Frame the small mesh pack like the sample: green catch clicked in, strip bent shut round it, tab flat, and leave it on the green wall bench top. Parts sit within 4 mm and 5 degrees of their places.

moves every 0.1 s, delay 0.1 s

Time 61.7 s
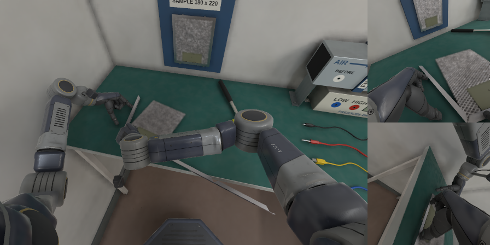C553 R457635331523586545412499548052t508502625i511593627m506544564r490543556l478542551e545588312 L439636369540589479454500411062t515506624i515401626m506457574r490459566l479461559e411610284 E501553

L518501503498505495500i501495497
Rt508504501i504495501r499500499 L516501502498504496500
Rt508501501i504498501 L515501501498504496500i502496497
Rt508499501i504500501m500499501r500500501l501500501 L514501499498503496500
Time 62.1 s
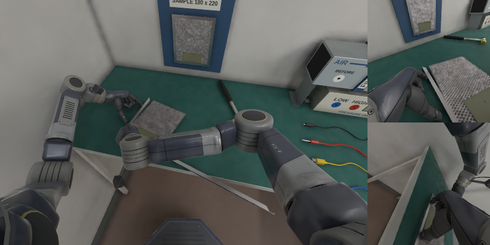C553 R457635331523586545412498548053t507502625i511594626m506545563r490543556l478542551e545588312 L447636370545585472448500415064t515506624i515398623m506457574r490459566l479461559e413609289 E501553

Rt508498501i504501501m500499503r500499502l501499502 L508501499499502498500
Rt508497500i504502500m500499504r500499503l501499503 L504501499t500499500i501500501
Ri504501500m500499504r500499503 Li501501502
Rt508502501i504497501 Li501502502
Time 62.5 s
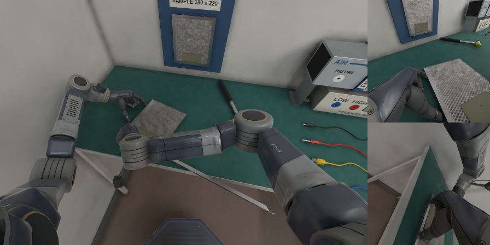C553 R457635331524586545412499548053t507501625i511594626m506544566r490542559l479541553e545588312 L449636370547583470445500416066t515507624i515396623m506457574r490459566l479461559e414609289 E501553

R503507498t508505501i504495501m500500501 L501499499i500503502
R503501500t508502502i504499501m500500501r500499501l501500501 L500491500t499498500i500504501
R505493501t507496501i503504500m500500504r500500502l500500502 L500483500500500501500
R514487496496501501500t505491499i502508498m500500506r500500502 L506487496502496504500e496502493
